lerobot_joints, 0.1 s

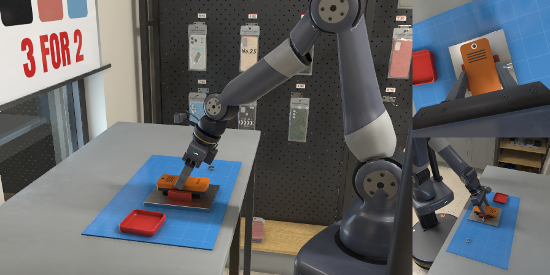R joints -22 25 103 12 27 158, 489 195 57, 36 25 -90, 56 -83 0, 57. Torso joints 431. Camera -278 862 518, 68 -66 -32, -70 -72 0
{"j1.pos": -21.7, "j2.pos": 25.1, "j3.pos": 102.9, "j4.pos": 12.5, "j5.pos": 26.9, "j6.pos": 157.7, "grip.pos": 52, "t1.pos": 431.0}

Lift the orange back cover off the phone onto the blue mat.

{"j1.pos": -21.6, "j2.pos": 24.0, "j3.pos": 102.4, "j4.pos": 11.9, "j5.pos": 28.4, "j6.pos": 158.3, "grip.pos": 40, "t1.pos": 431.4}
